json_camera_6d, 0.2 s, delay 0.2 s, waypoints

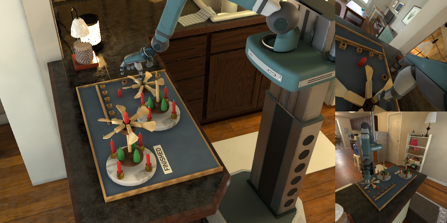R -168 -168 1783, -13 72 68, -93 -32 16, 49, tips 15 3 125, 15 90 125, 6 44 75. Base. Camera 2008, -1 -76 -65
{"arm": {"position": [-0.168, -0.168, 1.783], "rotation": [-0.335, 0.615, -0.714, -0.934, -0.317, 0.164], "gripper": 0.049, "thumb": [0.015, 0.003, 0.125], "index": [0.015, 0.090, 0.125], "middle": [0.006, 0.044, 0.075]}, "base": [0.000, 0.000, 0.000]}

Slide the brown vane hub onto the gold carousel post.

{"arm": {"position": [-0.165, -0.170, 1.779], "rotation": [-0.335, 0.615, -0.714, -0.934, -0.318, 0.164], "gripper": 0.049, "thumb": [0.016, 0.004, 0.124], "index": [0.015, 0.091, 0.125], "middle": [0.006, 0.044, 0.075]}, "base": [0.000, 0.000, 0.000]}
